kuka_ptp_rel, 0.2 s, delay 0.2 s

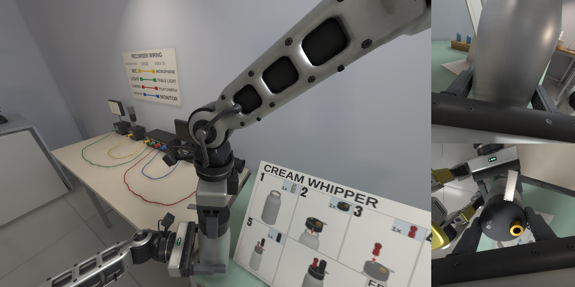R joints 149 4 -135 115 -32 49 162, 334 -31 213, 0 1 -100, 98 -18 0, 70. L joints 32 36 -67 97 -36 44 -104, 331 -48 80, -15 -99 1, -99 15 0, 78. Torso joints 477. Base. Camera 130 -11 498, 88 -11 -47, -12 -99 0

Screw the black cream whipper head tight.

R: PTP_REL {A1 0.01, A2 0.04, A3 0.16, A4 -0.01, A5 0.00, A6 0.18, A7 -0.31}
R: GRIP(82.2)
L: PTP_REL {A1 -0.03, A2 0.04, A3 0.01, A4 0.07, A5 0.00, A6 -0.02, A7 -0.02}
L: GRIP(67.7)
